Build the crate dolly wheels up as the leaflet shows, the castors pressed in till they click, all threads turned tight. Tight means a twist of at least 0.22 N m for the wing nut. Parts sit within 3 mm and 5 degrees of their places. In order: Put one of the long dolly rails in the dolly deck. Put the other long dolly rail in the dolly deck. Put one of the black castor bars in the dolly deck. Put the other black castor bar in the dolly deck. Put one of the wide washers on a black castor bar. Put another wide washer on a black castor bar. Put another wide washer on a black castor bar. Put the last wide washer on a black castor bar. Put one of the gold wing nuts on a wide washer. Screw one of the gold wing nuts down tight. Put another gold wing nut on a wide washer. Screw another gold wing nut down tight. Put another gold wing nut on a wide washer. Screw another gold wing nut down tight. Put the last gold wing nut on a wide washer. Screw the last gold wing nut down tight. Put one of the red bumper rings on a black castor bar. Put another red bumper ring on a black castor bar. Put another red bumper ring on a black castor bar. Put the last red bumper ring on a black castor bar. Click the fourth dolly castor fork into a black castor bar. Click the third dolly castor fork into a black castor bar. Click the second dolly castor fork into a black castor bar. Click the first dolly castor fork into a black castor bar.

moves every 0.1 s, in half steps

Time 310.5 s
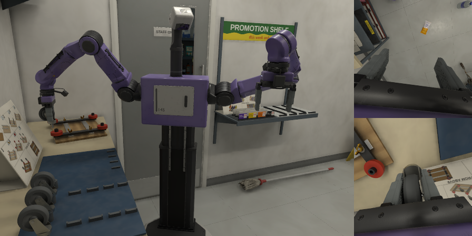C515 R332593564501600499528499404035e399494546 L583549460500600500599500488094e621525528

R429502650e415552535
R436502637e423552542
R447504612503502503500e435550534
R459506587e449544526
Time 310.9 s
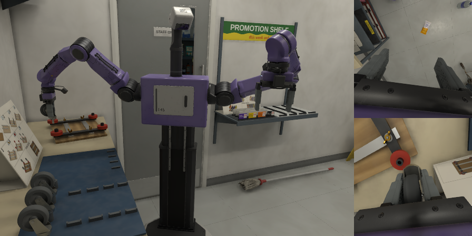C515 R321594587501600499527499404035e386502553 L583549460500600500599500488094e621525528

R473512555e463536512
R485516530
R494514512
hold
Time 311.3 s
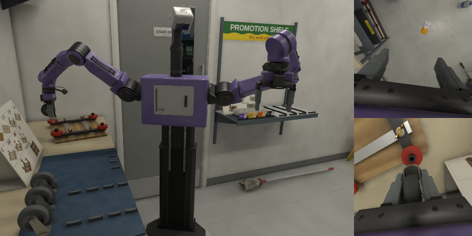C515 R317596596500600500526500403035e381507554 L583549460500600500599500488094e621525528

hold
hold
hold
R507512502
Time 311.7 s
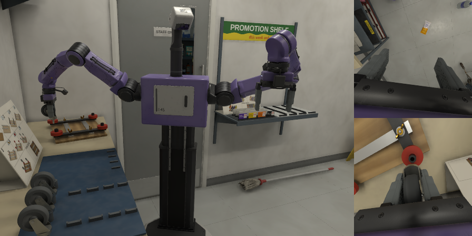C515 R317597597500600500526500403035e381507554 L584549460500600500599500488094e621525528

R513526503
R515540503
R513544503
R507538502
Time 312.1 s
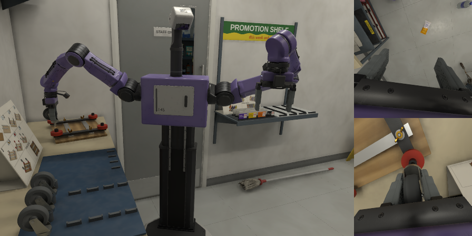C515 R319603597500600500526500403035e380508555 L584549460500600500599500488094e621525528

R503530500
R500522500
R500516500
R500510500
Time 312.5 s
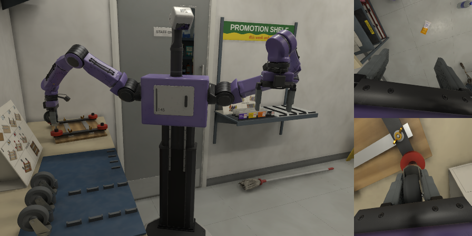C515 R319607597500600500526500404035e379509555 L584549460500600500599500488094e621525528

hold
hold
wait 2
R500506500
R500512500
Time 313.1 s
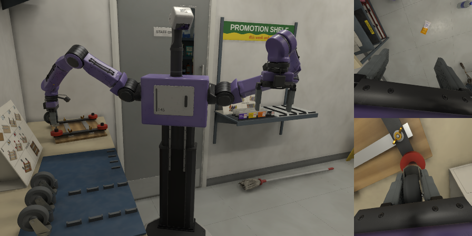C515 R319607597500600500526500404035e378510555 L584549460500600500599500488094e621525528

R500520500
R500522500
R500520500
R500516500
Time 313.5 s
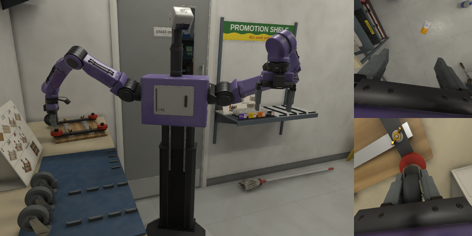C515 R319611597500600500526500403035e377511556 L583549460500600500599500488094e621525528

R500514500
R500512500
R500514500
R500518500
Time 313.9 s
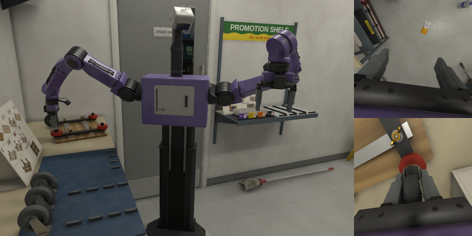C515 R319612597499600500526501404035e377512556 L584549460500600500599500488094e621525528

R500522500
R500524500
R501524502
hold
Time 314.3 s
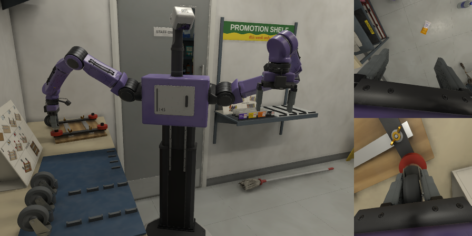C515 R319612597498600500526501404035e377512556 L584549460500600500599500488094e621525528

R500514500
R500504500
R500496500
R500490500
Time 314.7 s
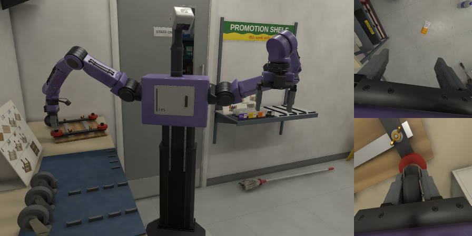C515 R319612597499600500526501404035e377512556 L584549460500600500599500488094e621525528

hold
hold
hold
R500490500500500500521
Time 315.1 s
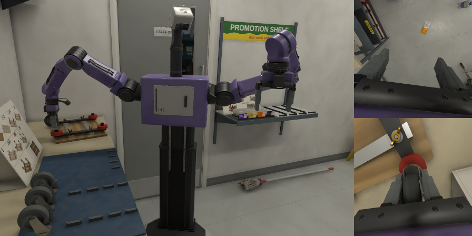C515 R319612597500600500526500404035e377511556 L583549460500600500599500488094e621525528

hold
hold
hold
R500498500
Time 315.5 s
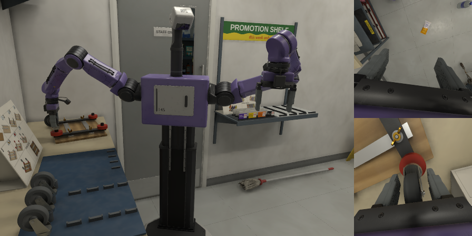C515 R319611597499600500526500404056e377511556 L584549460500600500599500488094e621525528

R498486501
R498466501
R500436500
R502410499e527468486
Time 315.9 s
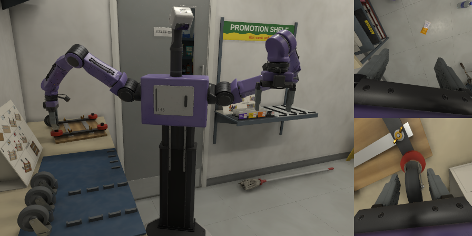C515 R319605597500600500526500404056e379509556 L583549460500600500599500488094e621525528

R503398495e533464484
R506402488e536466481
R511426476e535470480
R519452459e534474472
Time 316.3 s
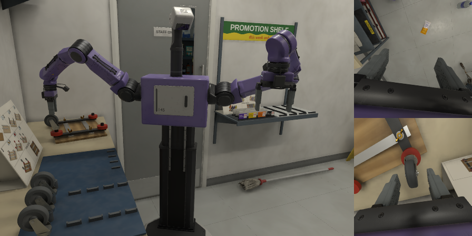C515 R320590595499600500526500404056e384503553 L584549460500600500599500488094e621525528

R530476435499498498500e540476457
R539490412
R551498385
R560500364500498500500
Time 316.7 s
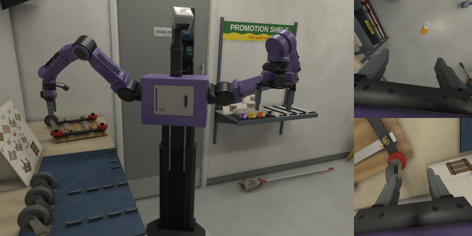C515 R326589581499600500527500404056e392499545 L583549460500600500599500488094e621525528

R567500351502496499500e588482418
R571500345e594488422
R571500343499496498500e596494428
R571502343499496498500e596496438
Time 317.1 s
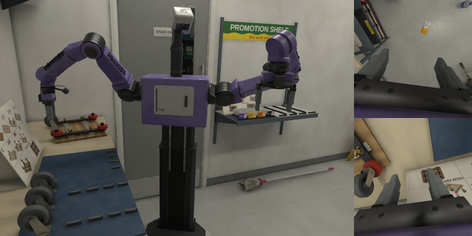C515 R337588556499600501529501404056e407497532 L584549460500600500599500488094e621525528

R571502343e596500443
R571500343499496498500e592504451
R571500343499496498500e590508458
R571500343499496498500e585512465
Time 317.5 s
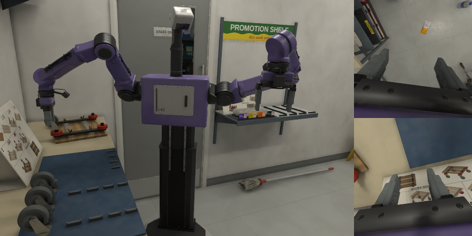C515 R347588535499600501531501405056e422497523 L584549460500600500599500488094e621525528

R571500343499496498500e580516469
R571500343499496498500e573518472
R570500341499496498500e565520476
R570500341e556522478
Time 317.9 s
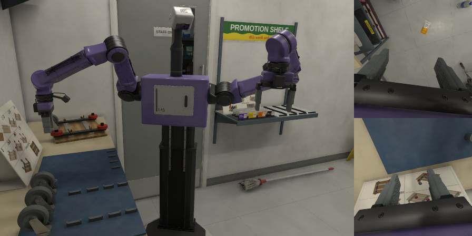C515 R359589507499600501533501406056e435500518 L584549460500600500599500488094e621525528

R570500341497496500500e546524478
R571502343e531518485
R570500341497496500500e517512489
R570500341499496498500e498508494
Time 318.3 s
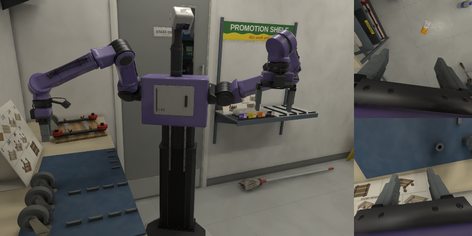C515 R370589482499600501535501406056e441504515 L584549460500600500599500488094e621525528

R570498341
R568498342497496500500
R566498346
R562498357
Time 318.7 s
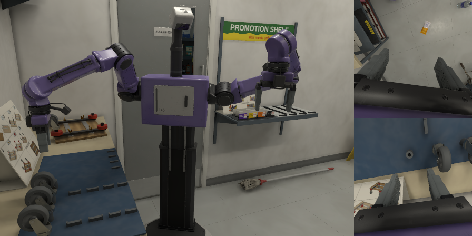C515 R379589461499600501536501407056e440507512 L584549460500600500599500488094e621525528

R554500379496498498500
R542504402
R527524432
R516542456
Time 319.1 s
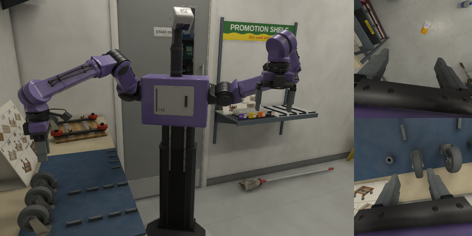C515 R388591443500600500537500407056e437514508 L584549460500600500599500488094e621525528

R508552475e498536478
R503548487
R502532496500498500500
hold
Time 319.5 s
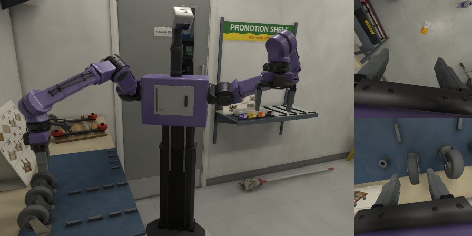C515 R388598441500600500537500407056e437519505 L584549460500600500599500488094e621525528

hold
hold
R501512502
R504528502
R504552502
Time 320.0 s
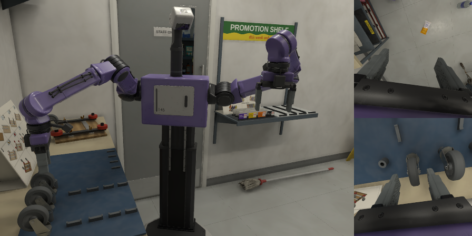C515 R389599441500600500538500407056e437519505 L584549460500600500599500488094e621525528

R503568503
R501578502
R498578501
R500570500
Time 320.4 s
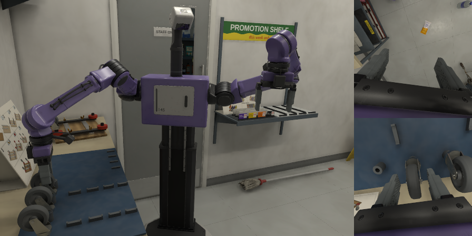C515 R389611441500600500538500407056e436524503 L584549460500600500599500488094e621525528

R500558500
R500544500
R500532500
R500518500
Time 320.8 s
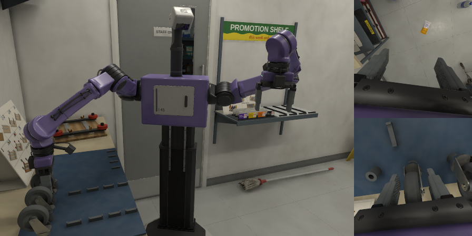C515 R389619441500600500538500407056e435528501 L584549460500600500599500488094e621525528

hold
hold
R500500500500502500460
R500500500500502500460
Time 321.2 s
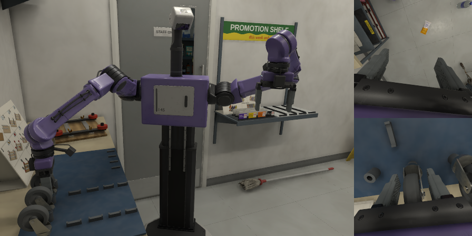C515 R389620441500600500538500407055e435529501 L584549460500600500599500488094e621525528

R500500500500500500460
R500500500500500500490
R500500500500500500490e507504499
R500500500500500500490
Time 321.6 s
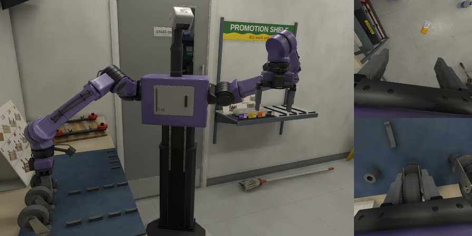C515 R389620441500600500537500407035e435529501 L584549460500600500599500488094e621525528

hold
hold
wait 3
R500484500
R500464500
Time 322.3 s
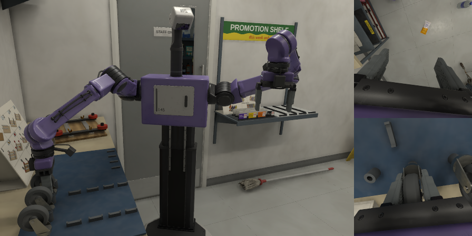C515 R389620441500600500537500407035e436529501 L584549460500600500599500488094e621525528

R500432503
R498408510500502500500
R494394528
R489394550500504500500e525430534
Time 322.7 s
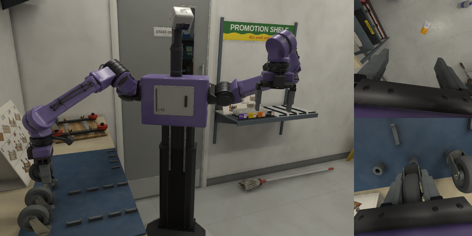C515 R389608442500600500537500407035e437522503 L584549460500600500599500488094e621525528

R481406582500504500500e525418547
R474422614500506500500e515404563
R468446642503506500500e504400572
R466466659503506500500
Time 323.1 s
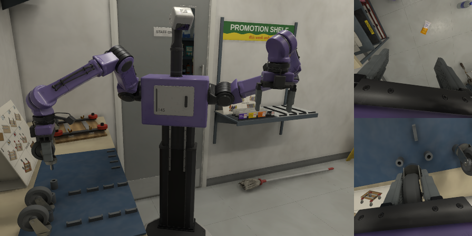C515 R386596454500600499534499406035e440508512 L584549460500600500599500488094e621525528

R465484667503506500500
R465494667502506499500
R466500659502506499500e503454552
R469502646502506499500
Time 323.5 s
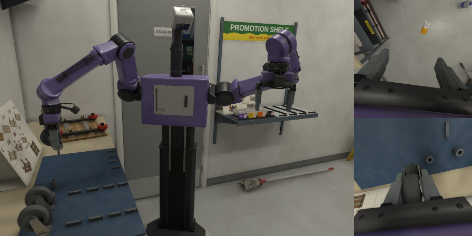C515 R379593483500600499531500405035e441497522 L584549460500600500599500488094e621525528

R474506621
R479508594
R487516560
R494522533
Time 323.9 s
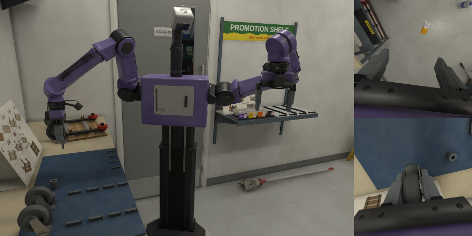C515 R375594499500600500529500404035e439493527 L584549460500600500599500488094e621525528

R497518513
hold
hold
hold
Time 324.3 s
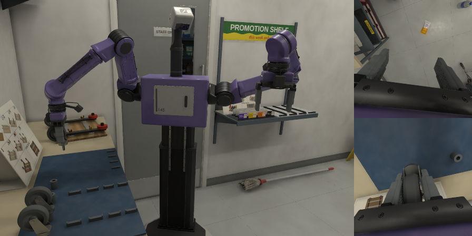C515 R375597501500600500529500404035e438493527 L584549460500600500599500488094e621525528

hold
hold
R500500500
B494500493
B485500480
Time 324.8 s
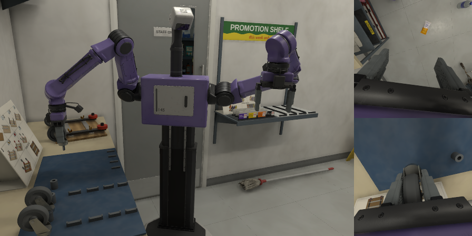C515 R375597502500600501528501404035e438493527 L583549460500600501599500488094e621525529

R499498506 L498498504 B473501463
B464502447
R497496513498502501500 B455503435
R498496510 B448504428
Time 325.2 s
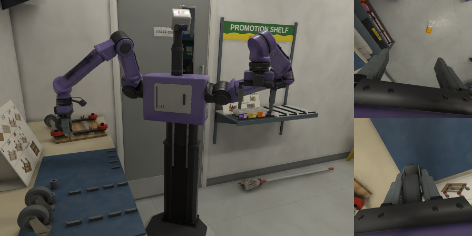C515 R367597538500600500514500401035e434493549 L566549465500600500596500473094e615525527

L498500501 B444504423
L503500500 B442505421
R504496502 B442505422
B445505426
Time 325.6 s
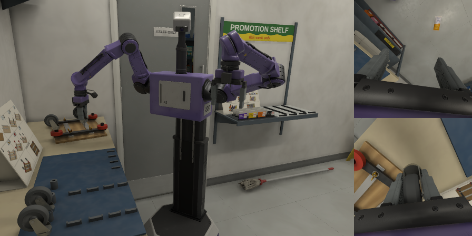C515 R367597593500600500491500400035e435493588 L544549476500600500588500452094e606525526

B451504435
B458503445
L503504495 B466502459
R501498492 B477502472
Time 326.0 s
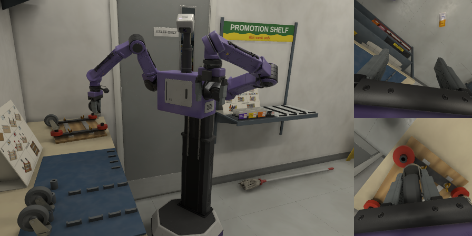C515 R374597629500600500476500403035e441493616 L532548487500600500580500439094e599525526

L503502495 B488501486
R498500491 L501502494
hold
hold
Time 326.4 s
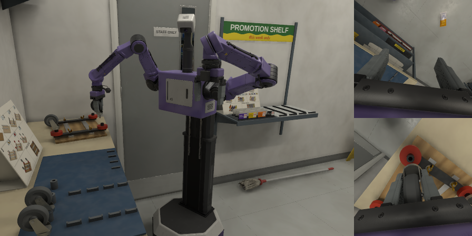C515 R374597631500600501474501403035e442493620 L531549488500600500579500438094e598525527

hold
hold
hold
hold
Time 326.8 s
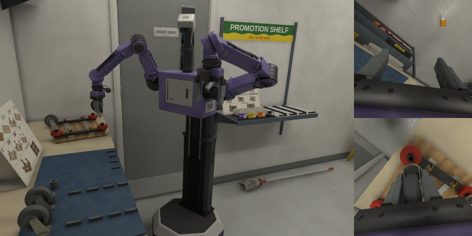C515 R374597632500600500474500403035e442493620 L531549488500600500579500438094e598525527

hold
hold
hold
hold
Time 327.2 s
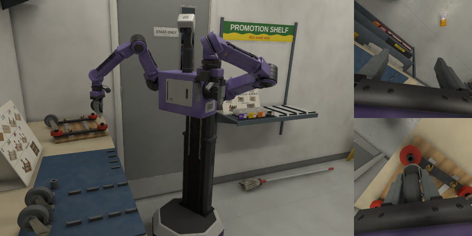C515 R374597631500600500474500403035e442493620 L531549488500600500579500438094e598525527

R510510502
R517524502
R520536502
R517542502
